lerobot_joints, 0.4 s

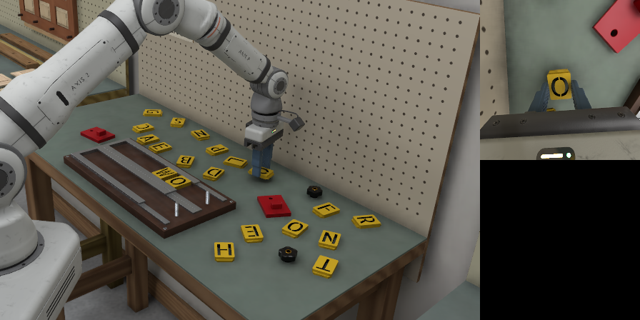R joints 44 49 79 1 52 72, 528 -442 30, 1 1 -100, -89 45 -1, 37. Torso joints 499. Base. Camera -721 -470 651, 90 6 -43, 9 -99 6
{"j1.pos": 43.6, "j2.pos": 49.2, "j3.pos": 78.8, "j4.pos": 0.8, "j5.pos": 51.9, "j6.pos": 72.4, "grip.pos": 33, "t1.pos": 499.0, "forward.pos": 0.0, "left.pos": 0.0, "turn_left.pos": 0.0}

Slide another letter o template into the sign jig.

{"j1.pos": 43.6, "j2.pos": 36.1, "j3.pos": 99.7, "j4.pos": 2.6, "j5.pos": 46.8, "j6.pos": 34.1, "grip.pos": 26, "t1.pos": 499.0, "forward.pos": 0.4, "left.pos": 0.0, "turn_left.pos": 0.0}
